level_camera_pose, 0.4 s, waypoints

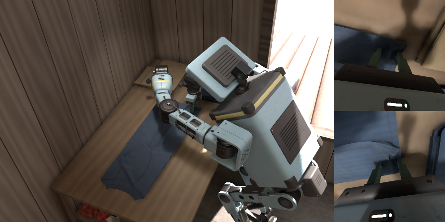R 47 1378 1536, 0 100 1, 44 -1 90, 44. L -122 1378 1619, -1 100 0, 43 1 90, 43. Base. Camera 1402, -5 67 74, 100 8 0
R512845634500600501544499590044 L470845655499600500543501590043 B500500500

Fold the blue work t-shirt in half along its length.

R514840633500600501544499590055 L468840656499600500543501590055
